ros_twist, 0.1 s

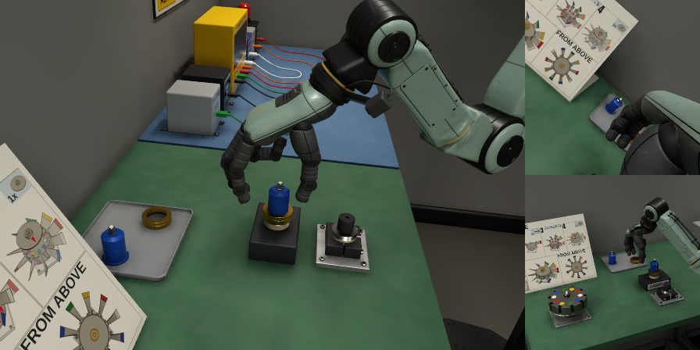R 525 386 160, -1 -1 -100, 96 29 -1, 67, tips 20 12 149, 30 97 150, 8 98 150, -13 48 79. Camera 385 929 517, 24 -83 -51, -95 -31 6

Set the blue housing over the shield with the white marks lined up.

twist: {linear: {x: 0.230, y: 0.045, z: 0.030}, angular: {x: -0.01, y: -0.01, z: 0.23}}
gripper: {position: 0.054}
thumb: {thumb_x: 0.000, thumb_y: 0.034, thumb_z: 0.000}
index: {index_x: 0.000, index_y: -0.035, index_z: 0.000}
middle: {middle_x: 0.000, middle_y: 0.026, middle_z: 0.000}
ring: {ring_x: 0.000, ring_y: 0.000, ring_z: 0.000}
